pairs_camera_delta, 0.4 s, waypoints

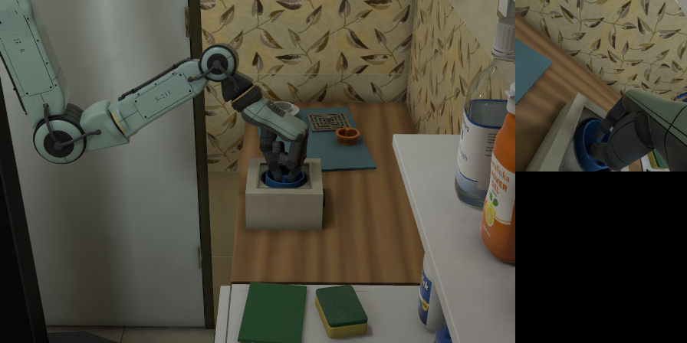R 55 5 1503, 2 93 36, 97 7 -22, 0, tips 21 43 148, 23 68 150, 7 49 76, -14 48 69. Camera 809, -1 -88 -48

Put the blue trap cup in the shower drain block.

position x=+0 y=+2 z=+1 rotation rx=+0.0 ry=+0.0 rz=-0.1 thumb thumb_x=+2 thumb_y=+14 thumb_z=-4 index index_x=+1 index_y=-14 index_z=-5 middle middle_x=+0 middle_y=+0 middle_z=+0 ring ring_x=+0 ring_y=+0 ring_z=+0
